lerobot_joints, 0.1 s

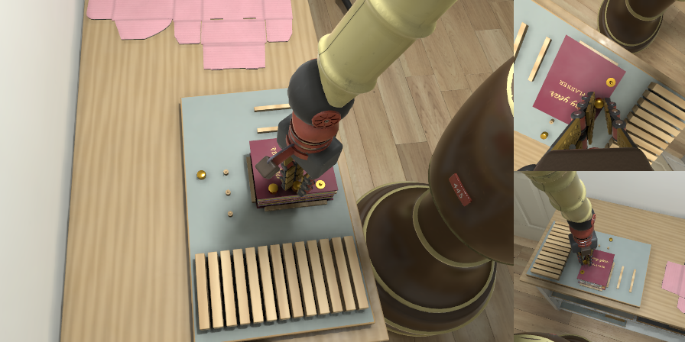R joints 12 17 42 99 1 22 145, 497 -94 861, 0 0 -100, -38 92 0, 16. Torso joints 279. Base. Camera 670 167 1555, -14 -40 -91, -95 30 1
{"j1.pos": 11.6, "j2.pos": 16.7, "j3.pos": 41.8, "j4.pos": 99.1, "j5.pos": 0.5, "j6.pos": 22.4, "j7.pos": 145.4, "grip.pos": 12, "t1.pos": 279.4, "forward.pos": 0.0, "left.pos": 0.0, "turn_left.pos": 0.0}

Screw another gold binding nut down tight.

{"j1.pos": 11.5, "j2.pos": 16.7, "j3.pos": 41.7, "j4.pos": 99.1, "j5.pos": 0.3, "j6.pos": 22.3, "j7.pos": 166.6, "grip.pos": 23, "t1.pos": 279.4, "forward.pos": 0.0, "left.pos": 0.0, "turn_left.pos": 0.0}
